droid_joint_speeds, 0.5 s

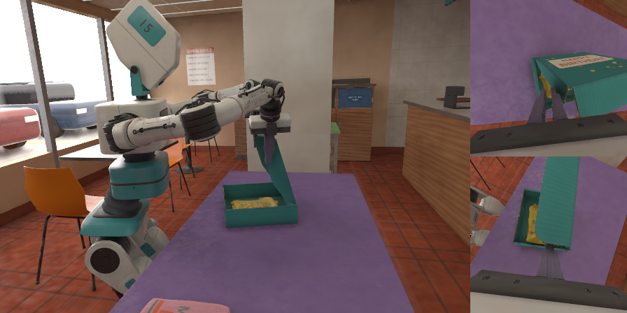R joints 101 40 -86 87 111 -86 -41, 509 -137 249, 1 34 -94, 100 -1 1, 0. L joints 100 42 -85 86 -69 88 46, 511 153 247, 0 -34 -94, 0 -94 34, 13. Torso joints 296. Base. Camera 321 -1222 529, 6 97 -23, 100 -8 -4

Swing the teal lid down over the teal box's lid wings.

[-0.08, 0.17, -0.01, 0.36, -0.07, 0.12, 0.16, 0.98, -0.08, 0.18, -0.02, 0.37, -0.05, -0.13, 0.14, 0.90, 0.000, 0.000, 0.000, 0.000]
